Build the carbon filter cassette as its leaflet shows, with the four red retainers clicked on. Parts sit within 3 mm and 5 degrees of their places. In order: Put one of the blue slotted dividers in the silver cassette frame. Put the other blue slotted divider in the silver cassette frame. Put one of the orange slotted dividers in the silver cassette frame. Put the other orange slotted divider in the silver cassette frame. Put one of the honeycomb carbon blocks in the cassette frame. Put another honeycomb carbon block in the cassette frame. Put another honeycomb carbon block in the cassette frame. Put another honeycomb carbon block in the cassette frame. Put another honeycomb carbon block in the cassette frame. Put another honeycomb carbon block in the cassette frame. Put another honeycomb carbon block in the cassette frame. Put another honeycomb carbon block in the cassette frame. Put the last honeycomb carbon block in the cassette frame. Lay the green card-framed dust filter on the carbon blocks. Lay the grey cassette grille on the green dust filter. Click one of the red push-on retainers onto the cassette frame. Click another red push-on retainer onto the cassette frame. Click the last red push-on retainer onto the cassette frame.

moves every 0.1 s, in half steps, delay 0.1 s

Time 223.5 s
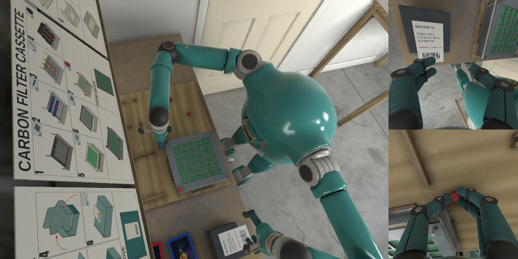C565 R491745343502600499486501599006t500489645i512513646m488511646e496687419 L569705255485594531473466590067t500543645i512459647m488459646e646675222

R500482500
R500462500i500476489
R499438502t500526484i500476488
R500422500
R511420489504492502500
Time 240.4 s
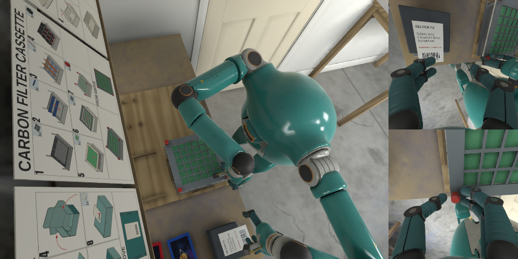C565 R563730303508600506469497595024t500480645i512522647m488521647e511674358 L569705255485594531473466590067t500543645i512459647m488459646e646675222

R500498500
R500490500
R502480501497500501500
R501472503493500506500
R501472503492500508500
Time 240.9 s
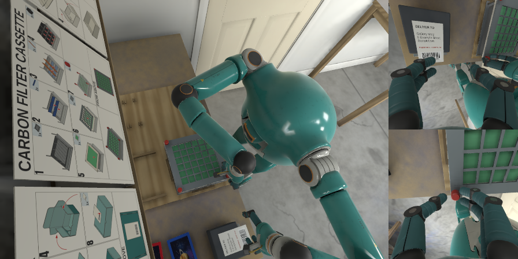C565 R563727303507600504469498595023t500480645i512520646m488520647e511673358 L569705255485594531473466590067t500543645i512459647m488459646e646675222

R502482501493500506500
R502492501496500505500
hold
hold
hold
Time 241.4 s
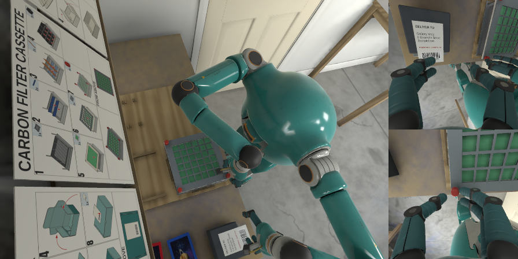C565 R563724303502600500469501595023t500480645i512520646m488520647e511669359 L569705255485594531473466590067t500543645i512459647m488459646e646675222

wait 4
Rt500504500i500495500m500494499
hold
Ri500495500m500494500
Rt500504500i500495500m500495500
Ri500495500m500496500
Rt500504501i500495500m500495500
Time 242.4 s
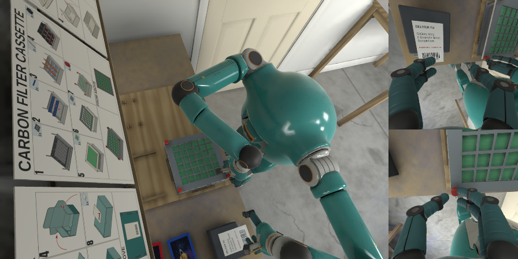C565 R564724303502600500469501595013t500484645i512514647m488514647e511669359 L569705255485594531473466590067t500543645i512459647m488459646e646675222

Rt500504500i500495500m500495500
Rt500504500i500495500m500495500
Rt500505500i500495500m500495500
Rt500504500i500495500m500496500
Rt500504500i500497500
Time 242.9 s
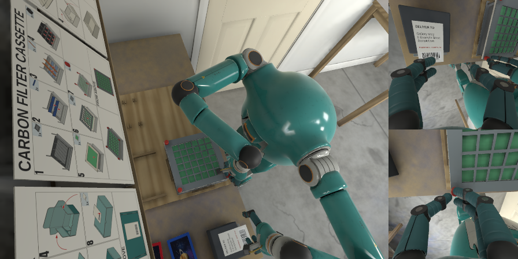C565 R564724303502600500469501595000t500490645i512507647m488507647e511669359 L569705255485594531473466590067t500543645i512459647m488459646e646675222

Rt500504499i500497499m500496499
Rt500513494i500489495m500489495
Rt500523486i500481490m500481490
Rt500525483i500479488m500480488
Rt500516491i500487493m500487493
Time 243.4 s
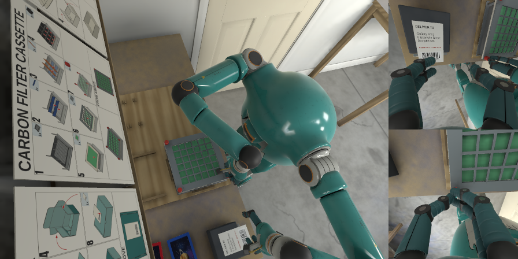C565 R564724303502600500469501595000t500497644i512502645m488502645e511669359 L569705255485594531473466590067t500543645i512459647m488459646e646675222

R500502500t500510495i500492496m500492496
R501506498t500503498i500497499m500497499
R501510498t500497501i500502501m500502501
R500512500t500498500
R500512500i500501500
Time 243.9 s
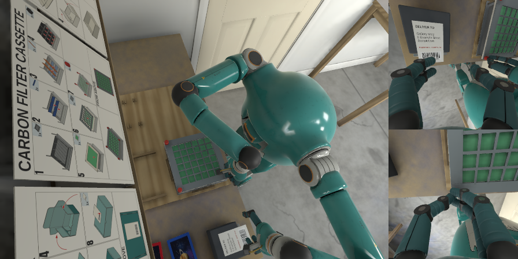C565 R564726303502600500469501595000t500495644i512502646m488502646e512670359 L569705255485594531473466590067t500543645i512459647m488459646e646675222

R500512500
R500514500
R500518500
R497520501m500502501
R497522501
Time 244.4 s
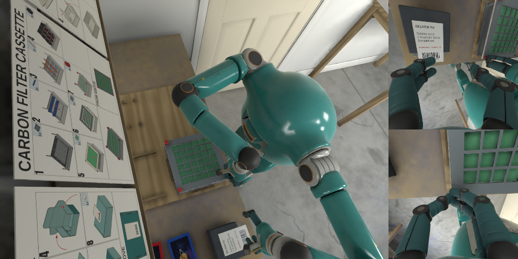C565 R564727303502600499469501595000t500494644i512501644m488500645e511671358 L569705255485594531473466590067t500543645i512459647m488459646e646675222

R497526501t500507497i500498500m500498500
R497528501t500504499i500500501m500501501
Rm500501501
R498522504
R498516504
R498510504t500505499
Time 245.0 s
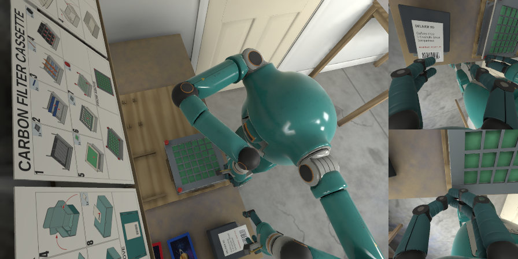C565 R564728302502600499469502595000t500493644i512499644m488499643e511671358 L569705255485594531473466590067t500543645i512459647m488459646e646675222

R498506504i500500501m500501501
R498502504
R498498504
R498494504
R498490504m500499500
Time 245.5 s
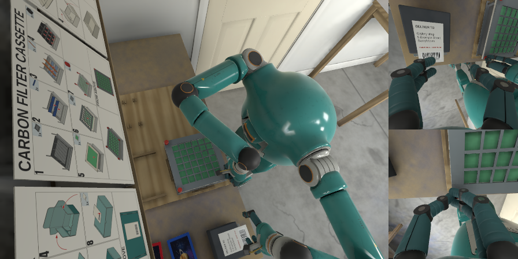C565 R564727303502600500469501595000t500494645i512500645m488501645e511671358 L569705255485594531473466590067t500543645i512459647m488459646e646675222

R499488502
R498488499t500504498
R499488497t500505498
R500492500i500497499m500497499
Rt500506497i500496498m500496498
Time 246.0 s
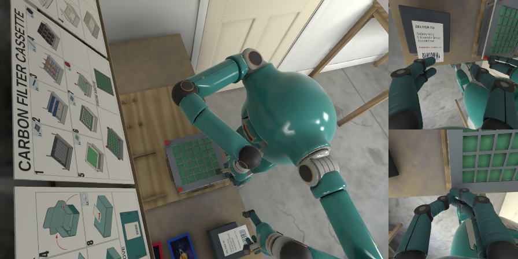C565 R563724303502600500469501595000t500495645i512502646m488502646e511669359 L569705255485594531473466590067t500543645i512459647m488459646e646675222

hold
Rt500506497
Rt500503499i500499499m500499499
Rt500500499i500501500m500501500
hold
B496500500
Rt500501500 B485501500
B475502500
B475502500
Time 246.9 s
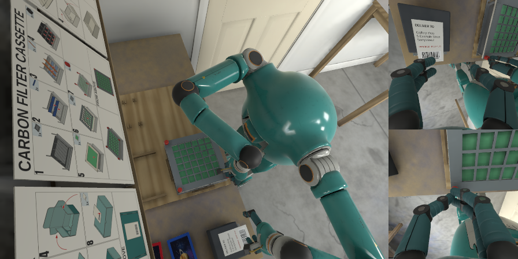C565 R565724304503600500469501595000t500495644i512503646m488503646e514669360 L570705255485594531473466590067t500543645i512459647m488459646e649675223

B486501500
hold
hold
hold
hold
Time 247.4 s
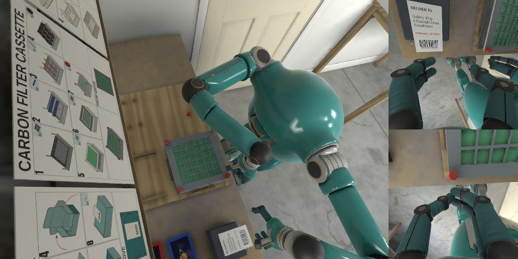C565 R571724306502600500469501595000t500495644i512503646m488503646e520669362 L577705258485594531473466590067t500543645i512459647m488459646e655675226

L504498502
hold
hold
hold
hold
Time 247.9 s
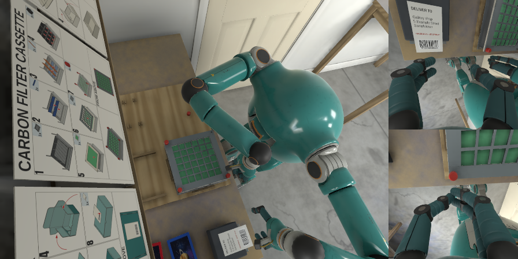C565 R572724306502600500469501595000t500495644i512503646m488503646e520669362 L577705258485594531473466590067t500543645i512459647m488459646e655675226

Rt500499500i500501500m500501500
Rt500492501i500508501m500509501
Rt500484501i500517501m500517501
Rt500482501i500519501m500519501
hold
